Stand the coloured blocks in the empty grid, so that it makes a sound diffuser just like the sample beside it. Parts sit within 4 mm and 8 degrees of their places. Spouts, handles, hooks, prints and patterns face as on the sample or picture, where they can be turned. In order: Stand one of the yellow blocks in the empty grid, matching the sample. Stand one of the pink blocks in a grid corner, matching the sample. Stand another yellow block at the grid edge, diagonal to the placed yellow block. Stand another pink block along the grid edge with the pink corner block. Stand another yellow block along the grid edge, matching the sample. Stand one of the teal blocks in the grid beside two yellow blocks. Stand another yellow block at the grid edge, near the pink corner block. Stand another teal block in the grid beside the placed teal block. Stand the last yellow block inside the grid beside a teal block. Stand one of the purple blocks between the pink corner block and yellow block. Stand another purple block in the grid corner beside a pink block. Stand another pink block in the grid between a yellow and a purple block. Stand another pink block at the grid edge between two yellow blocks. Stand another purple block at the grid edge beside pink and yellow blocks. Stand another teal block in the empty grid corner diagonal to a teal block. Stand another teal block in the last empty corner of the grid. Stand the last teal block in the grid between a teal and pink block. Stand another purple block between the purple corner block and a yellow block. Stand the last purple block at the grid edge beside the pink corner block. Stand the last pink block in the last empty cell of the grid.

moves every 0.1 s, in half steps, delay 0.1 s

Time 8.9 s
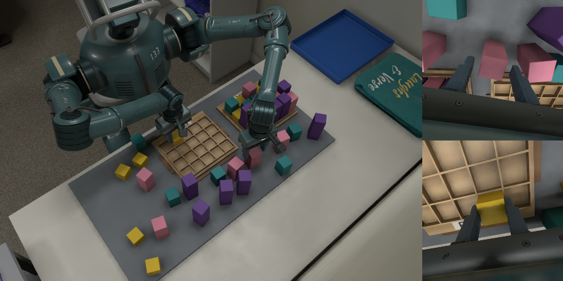C558 R469757415499600500423499437037e417675367 L536747393500600501411500454057e548677466

hold
R500502500
hold
hold
R500500500500502500515 L500500500500500500460
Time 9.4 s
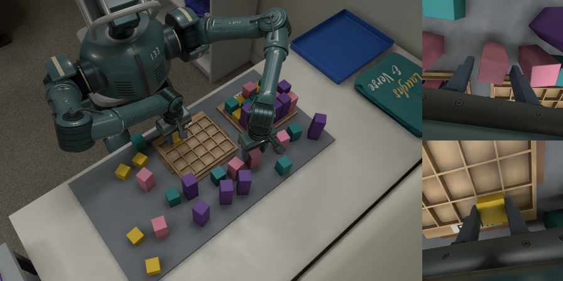C558 R469759415500600500423499437037e418676367 L536748393500600501411501454057e548677465

L500500500500500500460
R501500498500500500500 L500500500500500500460
L500500500500500500460
R500500500 L500500500500500500462
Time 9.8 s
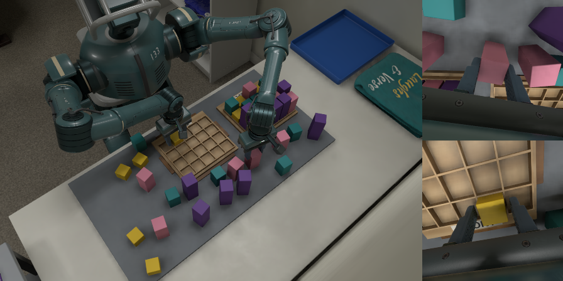C558 R469759414499600500422499437052e418676367 L536748393500600501411501454037e548677466

hold
R500494500 L500496500
R500484500500498500500 L500488500
R497466497500494500500 L498474501500498500500
R490446493500488500500 L494458505500494500500
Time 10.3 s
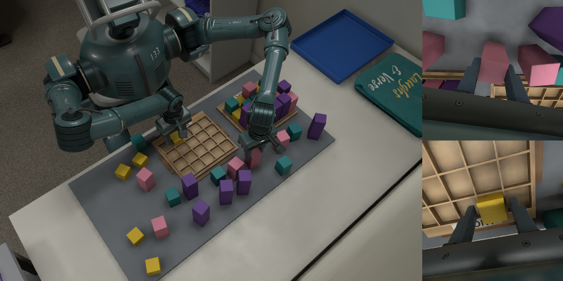C558 R469757414499600500423499436052e417675367 L536747393500600501411500454037e548677466

R468448480500482500500 L482448513500490500500
R439472459500478500500e422492475 L461448528500488500500e491466524
R420498446500476500500e403506468 L443464540500486500500e492466529
R415516442500476500500e397520468 L434490550500484500500e496478528
